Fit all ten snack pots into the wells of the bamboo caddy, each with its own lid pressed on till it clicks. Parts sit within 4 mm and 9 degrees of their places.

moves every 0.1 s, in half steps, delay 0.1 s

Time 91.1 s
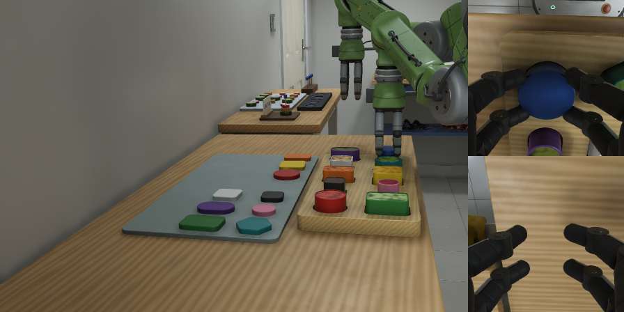C514 R576552616500600500474500404031t518476647i518524646m482524646r482476646e612517553 L580573536500600501473501404030t520523645i518476645m482478645r482524644e592534463

hold
L502518494
L502504494
L500490494498500499500
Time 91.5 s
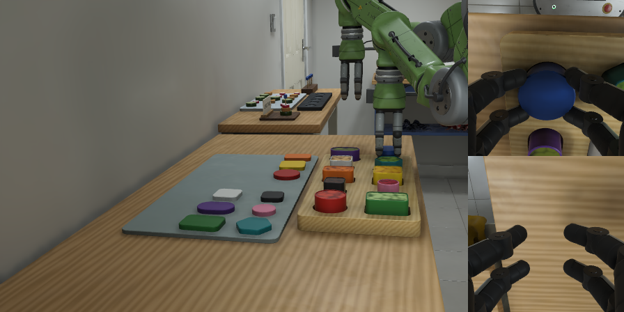C514 R576552616500600500474500404031t518476647i518524646m482524646r482476646e612517553 L580573536500600501473501404030t521523645i518476645m482478645r482524644e592534463

L498480496497500495500
L497472497498500490500
L498480496
L500490497
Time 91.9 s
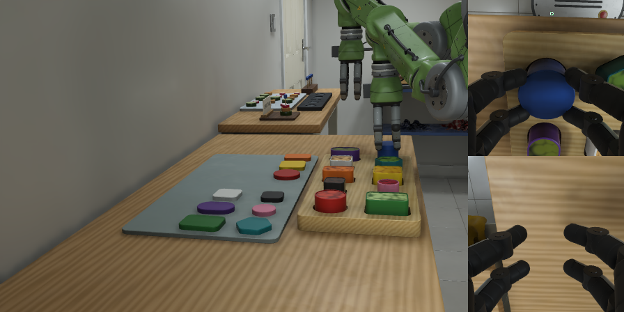C514 R576552616500600500474500404031t518476647i518524646m482524646r482476646e612517553 L580569536505600499473500404030t521523645i518476645m482478645r482524644e591532465

hold
hold
L504506498500500506500t498476490i500535484m500534484r500465484
L505514497502500510500t499491497i500513496m500513496r500487496
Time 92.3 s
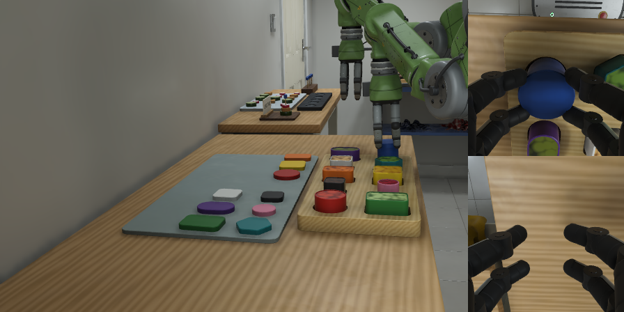C514 R576552616500600500474500404031t518476647i518524646m482524646r482476646e612517553 L580569536503600499473500404031t521523645i518476645m482478645r482524645e591532465

L504516498t500501500i500500501m500500501r500500501
L504512498t500501500i500499500m500499500r500501500
L501508498502500501500t500501500i500499500r500501500
L500506497t500501499i500499499m500499499r500501499
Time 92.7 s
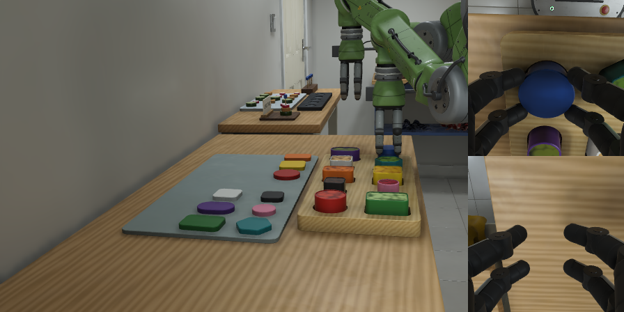C514 R576552616500600500474500404031t518476647i518524646m482524646r482476646e612517553 L580572536500600500473500404036t521526646i518474646m482475646r482526645e592534464

Lt500504500i500496500m500496500r500504500
Lt499506501i500494501m500493501r500506501
Lt498507501m500493501r500506501
Lt498504501m500496501r500503501
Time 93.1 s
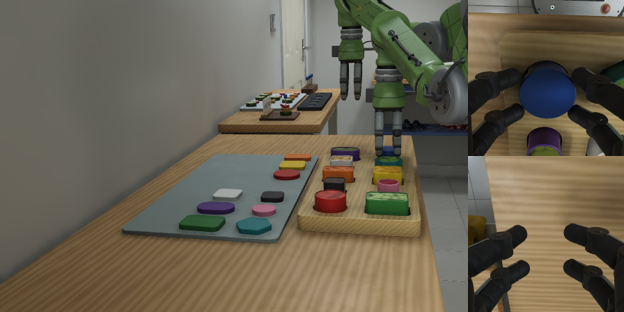C514 R576552616500600500474500404031t518476647i518524646m482524646r482476646e612517553 L580573536500600500473500404047t520531646i518469646m482469646r482531646e592534463

L501496498t499503500i500497500m500496500r500503500
L500478497t499507500i500492500m500492500r500507500
L490460499i500493500
L459462507500498500500
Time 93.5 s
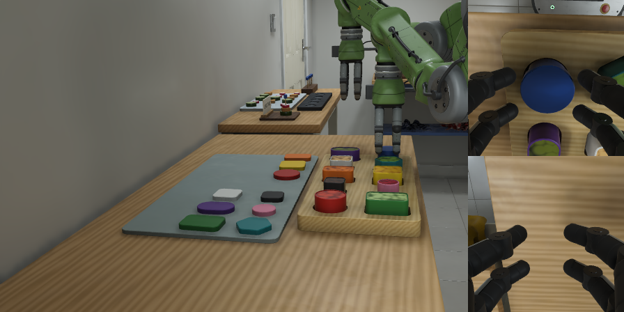C514 R576552616500600500474500404031t518476647i518524646m482524646r482476646e612517553 L579568536500600500473500404060t518538646i518463646m482463646r482537646e591532464

L425476517500496500500
L404488520500496500500
L398496520500496500500
L398500520500496500500
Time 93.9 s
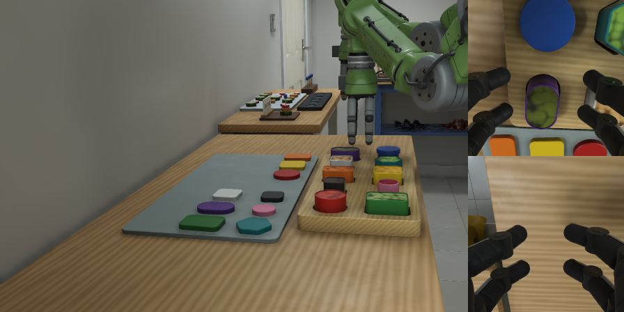C514 R576552616500600500474500404031t518476647i518524646m482524646r482476646e612517553 L560565540501600500476500403063t518540646i518461646m482461646r482539646e584529472

L401504520500494503500
L401508520500494503500
L404516520502496501500
L413530518502498501500
